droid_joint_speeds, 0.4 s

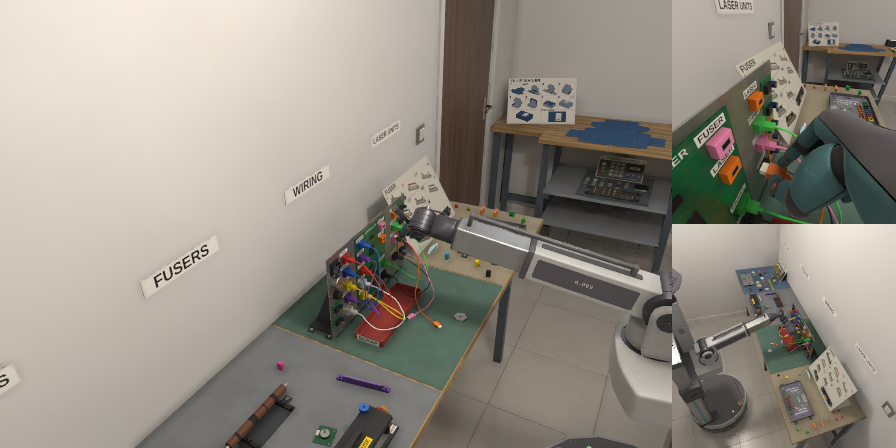R joints 2 102 180 -45 -76 114, 801 -167 1086, 60 -14 -79, -23 -97 1, 0, tips 16 38 120, 16 63 122, 7 33 70, -8 29 64, -17 31 57. Torso joints 601. Base. Camera 397 1299 1964, 35 -81 -47, -93 -37 -6

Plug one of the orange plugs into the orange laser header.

[0.03, -0.06, 0.050, 0.02, 0.09, -0.01, 1.00, -0.002, -0.014, 0.006, -0.001, 0.013, 0.005, 0.000, 0.000, -0.003, 0.000, 0.000, 0.000, 0.000, 0.000, 0.000, 0.000, 0.000, 0.000, 0.000]
